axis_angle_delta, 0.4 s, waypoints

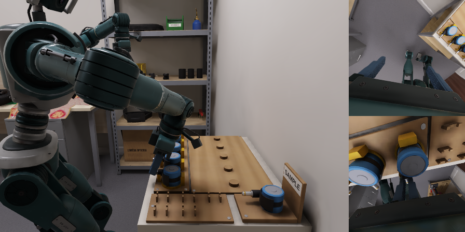R 290 -299 40, -35 17 -92, -42 -91 -1, 9. L 330 217 301, 0 0 -100, 0 -100 0, 110. Base. Camera 104 -907 387, 37 89 -28, 92 -39 -2

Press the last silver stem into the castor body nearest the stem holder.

right position: 1.6 -0.7 0.0; rotation: -0.55 -0.82 -0.18 0.7; gripper: 0.0
left position: 0.1 0.0 0.0
base: 0.0 0.0 0.0
